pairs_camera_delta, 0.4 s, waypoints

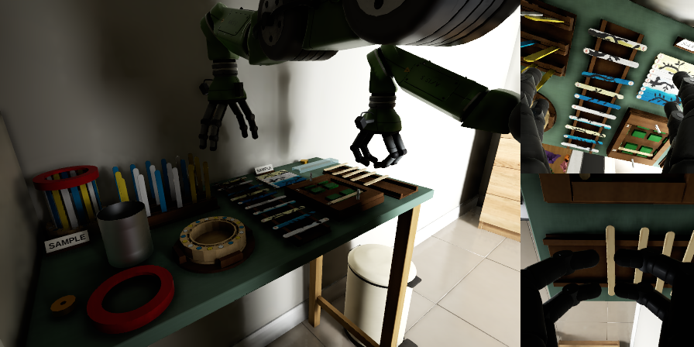R 300 -18 693, 4 95 32, -58 -24 78, 12, tips 18 -14 130, 18 14 131, -18 14 131, -18 -14 130. L -75 -88 674, 4 94 33, 63 -28 73, 126, tips 18 74 147, 18 -74 147, -18 -74 147, -18 74 147. Base. Camera 280, -4 -94 -33

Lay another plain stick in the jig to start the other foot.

R: position x=+16 y=+29 z=+26 rotation rx=+0.4 ry=+0.1 rz=-0.3 grip=+1 thumb thumb_x=+0 thumb_y=+1 thumb_z=+0 index index_x=+0 index_y=+0 index_z=+0 middle middle_x=+0 middle_y=+0 middle_z=+0 ring ring_x=+0 ring_y=+0 ring_z=+0 | L: position x=+0 y=+0 z=+0 rotation rx=+0.2 ry=+0.0 rz=+0.1 | base forward=+0 left=+0 turn_left=+0.0
